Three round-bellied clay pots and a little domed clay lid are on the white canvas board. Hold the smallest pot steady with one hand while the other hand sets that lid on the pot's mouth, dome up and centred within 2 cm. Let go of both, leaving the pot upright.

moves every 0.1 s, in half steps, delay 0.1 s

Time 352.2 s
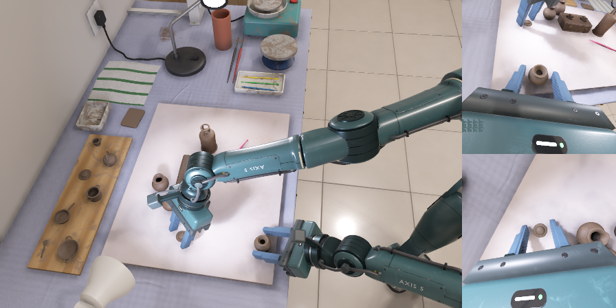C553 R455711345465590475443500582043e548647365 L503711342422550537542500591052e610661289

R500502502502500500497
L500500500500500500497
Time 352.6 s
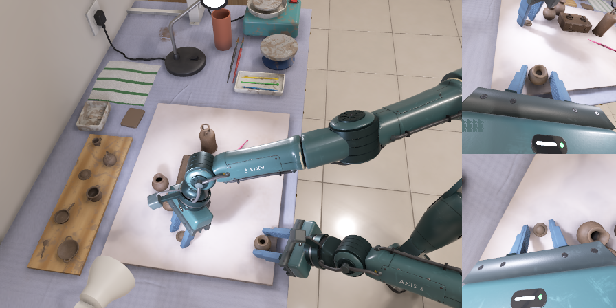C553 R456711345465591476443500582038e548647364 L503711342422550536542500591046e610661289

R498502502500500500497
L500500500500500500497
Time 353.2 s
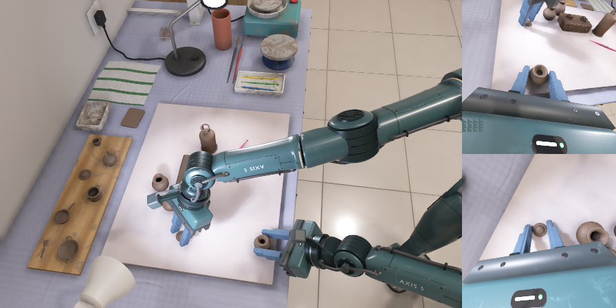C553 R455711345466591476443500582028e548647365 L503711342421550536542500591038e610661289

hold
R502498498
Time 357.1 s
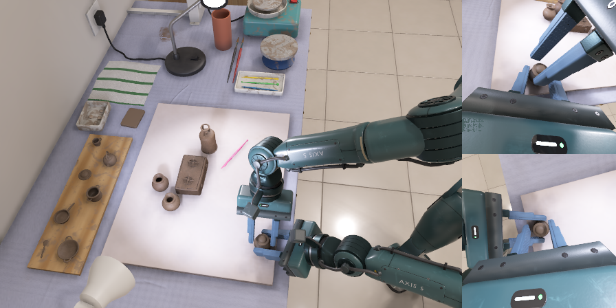C553 R504704337492591459402500517037e569615341 L503711342421550537542500591038e610661289

hold
L500500500
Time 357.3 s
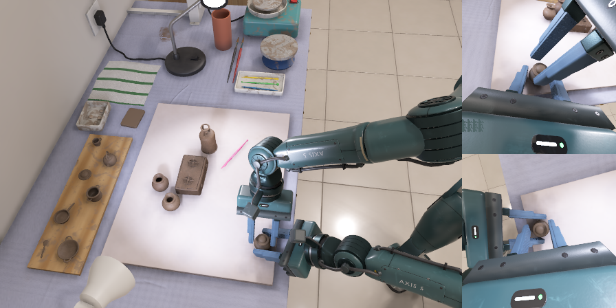C553 R504704337492591459402500517037e569616341 L503711342421550537542500591043e611661289

hold
hold
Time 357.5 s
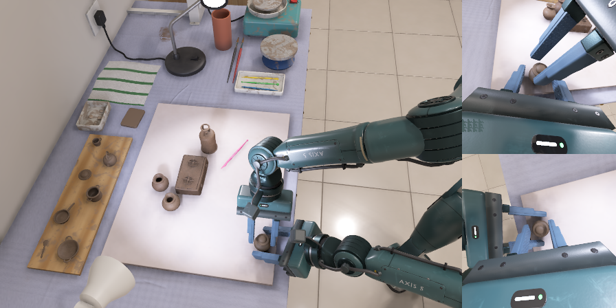C553 R504704337492591459402500517037e569616341 L503711342421550537542500591054e611661289

hold
R500500500500500500518 L509498496
L528498488
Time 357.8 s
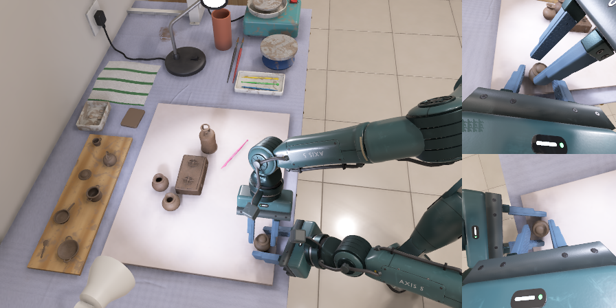C553 R504704337492591459402500517037e569615341 L503711342421550537542500591054e611661289

L550494476500500498500
L571484467
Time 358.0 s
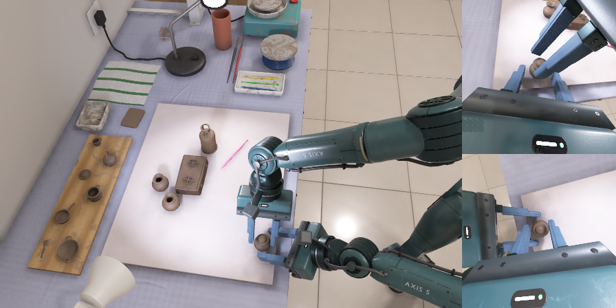C553 R504704337492591459402500517037e569615341 L507711340421550536542500591054e611661284

L582474461
L580470462
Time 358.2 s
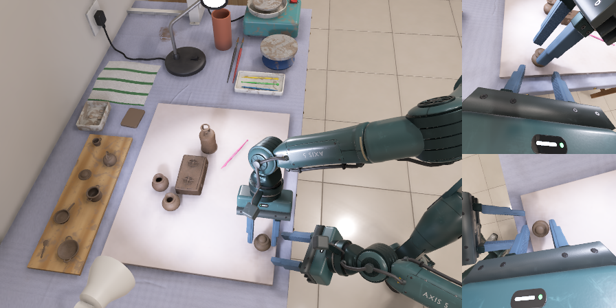C553 R504704337493591459402500517045e569615341 L515709336422551536542500591054e615662274

R500504500500504500500 L569472468
R500512502500508500500 L556476476500502500500
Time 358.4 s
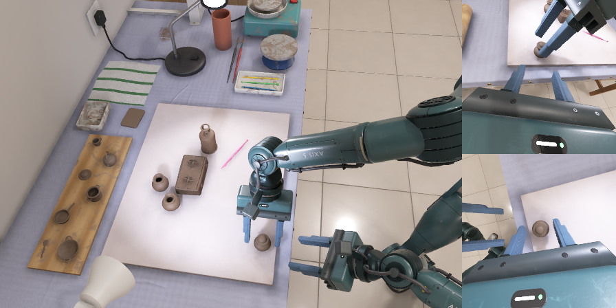C553 R503704337492591459402500518055e569615341 L524705332421550536542500591054e619663263

R501520504500512500500 L540484484
R501524504500514500500 L517494493
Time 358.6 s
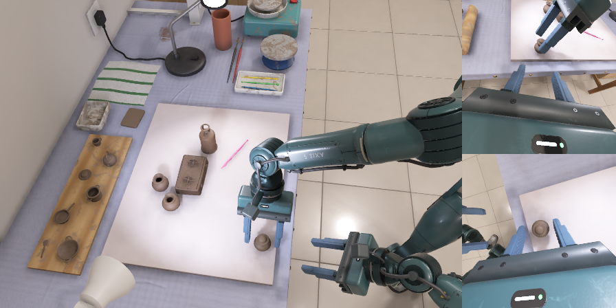C553 R504705338491591459402500521055e569616341 L529703329421550537542500591054e623662257

R501524504500512500500
R499518504500508500500 L500500500500500500500
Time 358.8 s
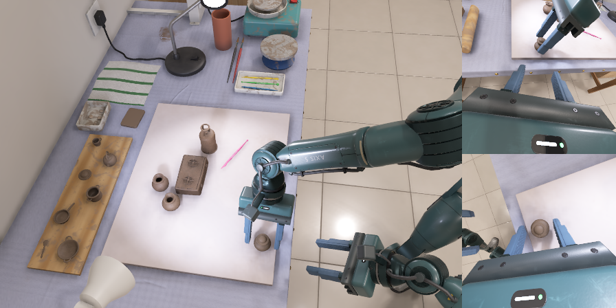C553 R504707338489591459403500525055e569617341 L530702329422550537542500591054e625662255

R498510502500506500500 L500500500
hold
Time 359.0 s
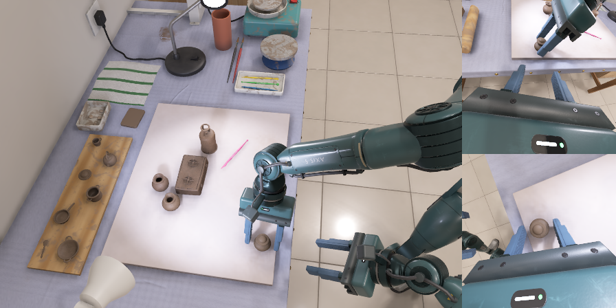C553 R503710339488591460404500529055e569618340 L530702329422550537542500591054e625662255

hold
R500500500500500500497
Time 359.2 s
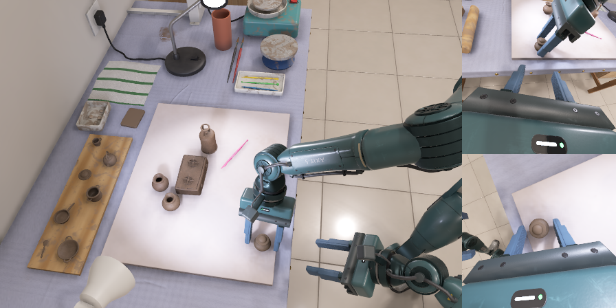C553 R503710338488591460405500530055e569618340 L530702329422550537542500591054e625662255

R500500500500500500496
hold
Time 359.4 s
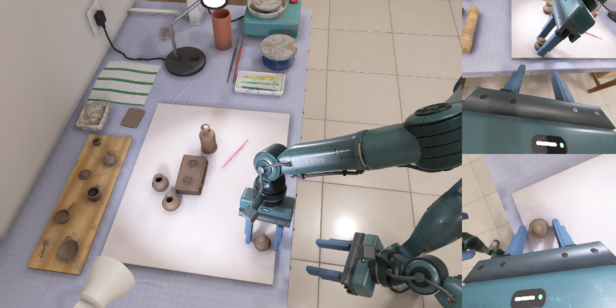C553 R503710338488591460405500530051e569618340 L530702329422550537542500591054e625662255

R500500500500500500497
hold
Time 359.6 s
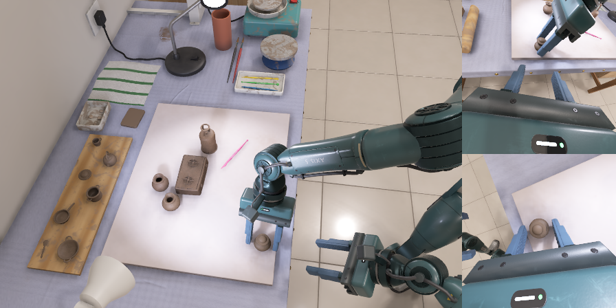C553 R503710338488591460405500530048e569618340 L530702329422550537542500591054e624662255

R500500500500500500497
hold
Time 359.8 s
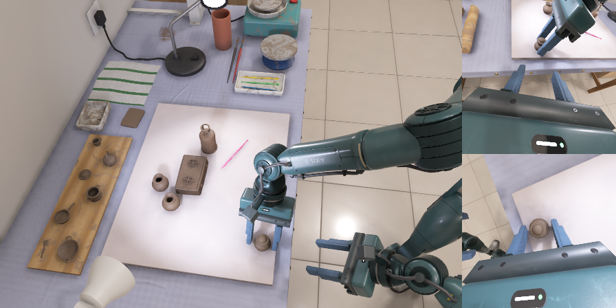C553 R503710338488591460405500530045e569618340 L530702329422550537542500591054e624662255

R500500500500500500497
hold
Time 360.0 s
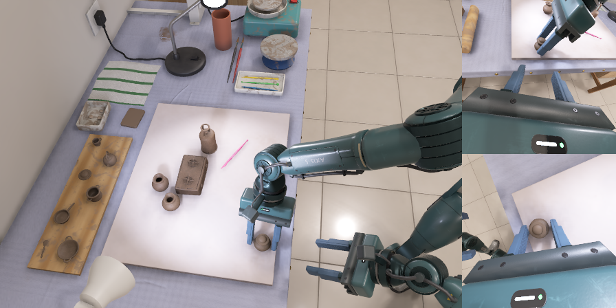C553 R503710338488591460405500530042e569618340 L530702329422550537542500591054e624662255

R500500500500500500497
hold
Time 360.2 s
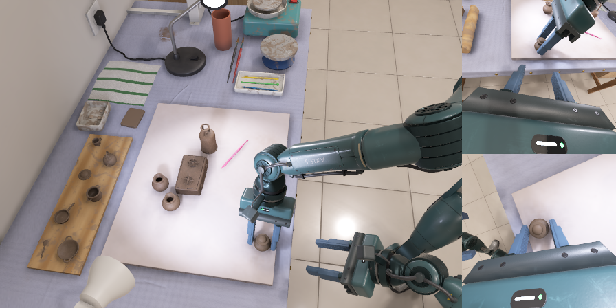C553 R504710338488591460405500530039e569618340 L530702329422550537542500591054e624662255

R500500500500500500497
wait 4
R500484500
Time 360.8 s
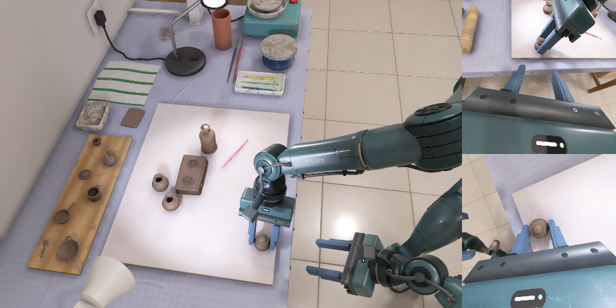C553 R504710338488591460405500530038e569618340 L530702329422550537542500591054e624662255

R501464504
R497450517e506468511
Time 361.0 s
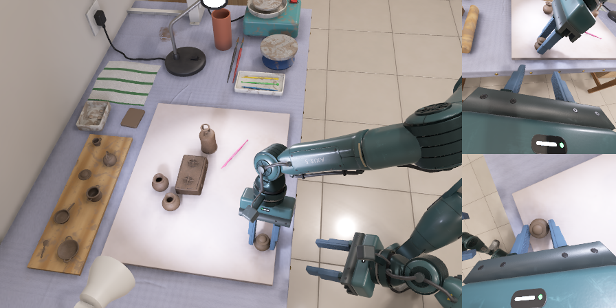C553 R504709339488591460405500530038e569618340 L530702329422550537542500591054e624662255

R495448534e500466520
R488464564500502500500
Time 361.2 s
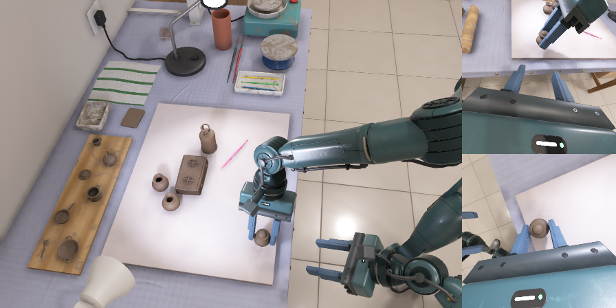C553 R503703340487591460405500530038e570614341 L530702329422550537542500591054e624662255

R485484587500506500500
R481498600500516500500
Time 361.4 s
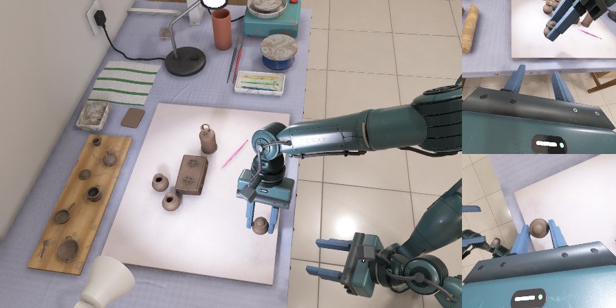C553 R502699346487591460405500530038e569611344 L530702329422550537542500591054e624662255

R482500602500522500500
R482500602500524500500
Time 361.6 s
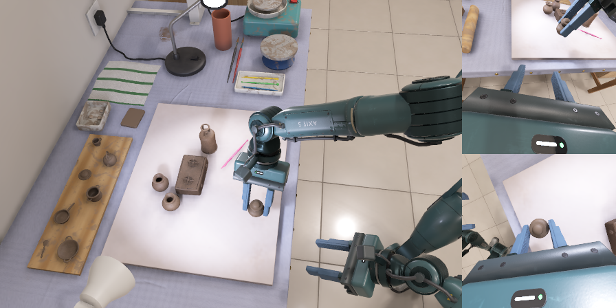C553 R500699357485591460406500535038e565611349 L530702329422550537542500591054e625662255

R481500600500526500500
R480500602500526500500
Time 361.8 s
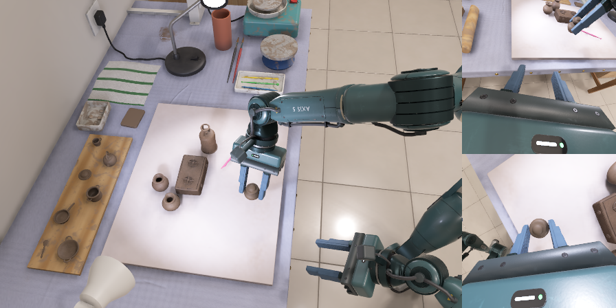C553 R499699365482591461409500541038e562611354 L530702329422550537542500591054e625662255

R482500602500526500500e470500553
R481500600502526500500e472502555
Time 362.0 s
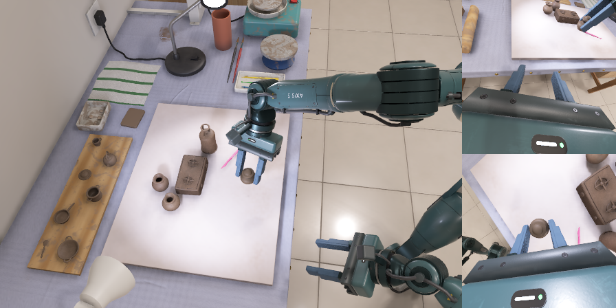C553 R496699376479591463414500550038e558611359 L530702329422550537542500591054e624662255

R479500600502526502500
R482500602500526502500
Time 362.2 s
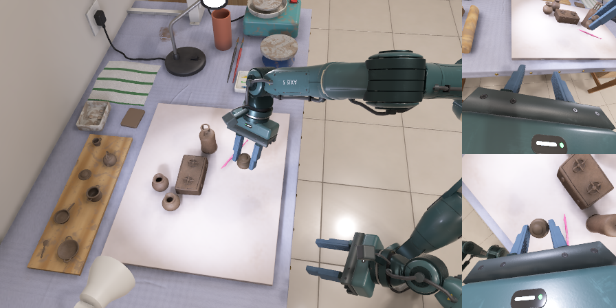C553 R494699390475591466420500560038e555611365 L530702329422550537542500591054e625662255

R482500602500526500500
R482500602500524500500
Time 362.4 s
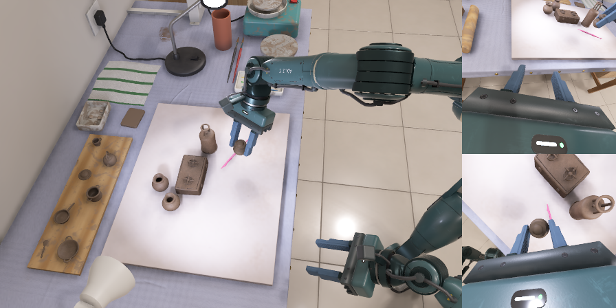C553 R492699401471591469426500568038e553612371 L530702329422550537542500591054e624662255

R479500600500526500500
R471500598502526500500
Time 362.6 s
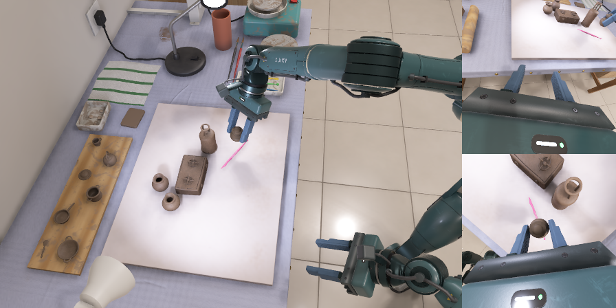C553 R490699409469591471431500573038e550614377 L530702329422550537542500591054e624662255

R457500592502526500500
R437500574500526500500
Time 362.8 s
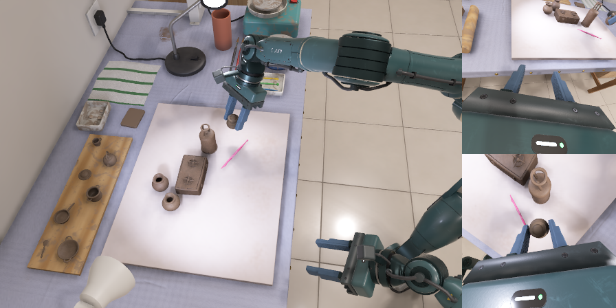C553 R486699423466591475441500581038e548617384 L530702329422550537542500591054e624662255

R421500555500524502500
R412502528502516502500
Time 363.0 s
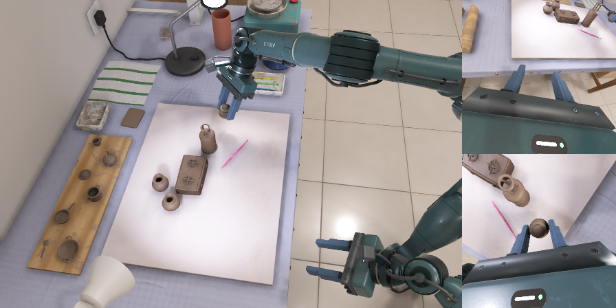C553 R482699430465591477447500585038e546622391 L530702329422550537542500591054e625662255

R414506509502510502500
R430520498
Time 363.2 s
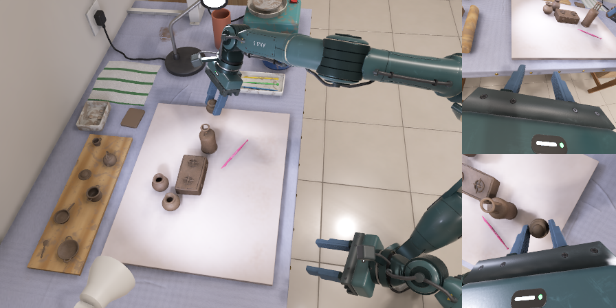C553 R471699435463591481455500589038e544628397 L530702329422550537542500591054e625662255

R451536498
R471542498
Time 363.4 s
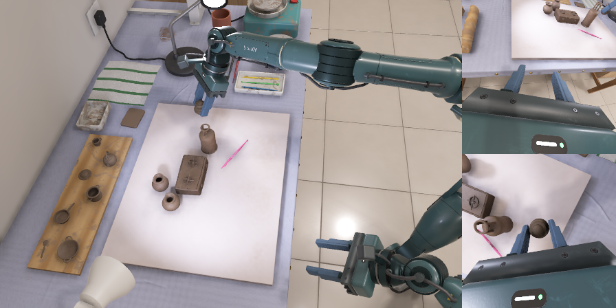C553 R465700435462591482456500590038e544635402 L530702329422550537542500591054e624662255

R487540498
R497532496
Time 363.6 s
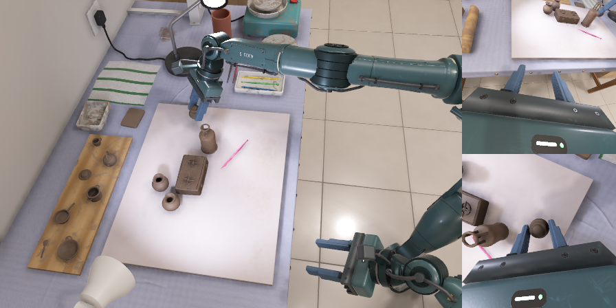C553 R460705435462591482456500590038e544641407 L530702329422550537542500591054e624662255

R500524498
R500512498
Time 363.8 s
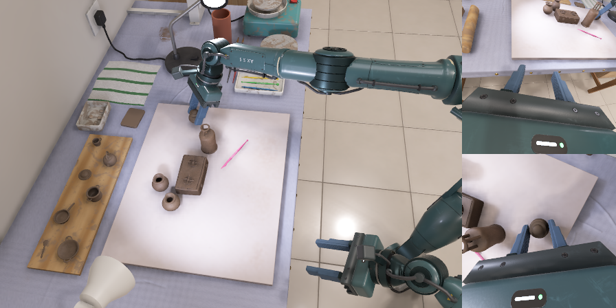C553 R460708435462591482456500590038e544644408 L530702329422550537542500591054e624662255

R500504500500500500516
hold
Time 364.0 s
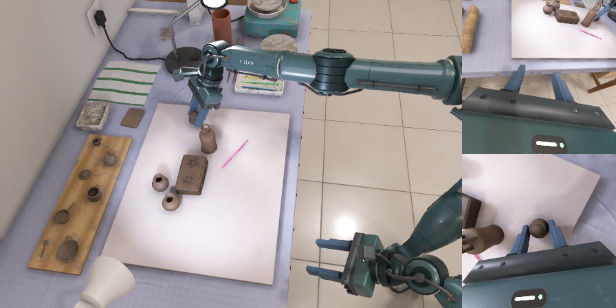C553 R460710435462591482456500590038e544645408 L530702329422550537542500591054e624662255

hold
hold
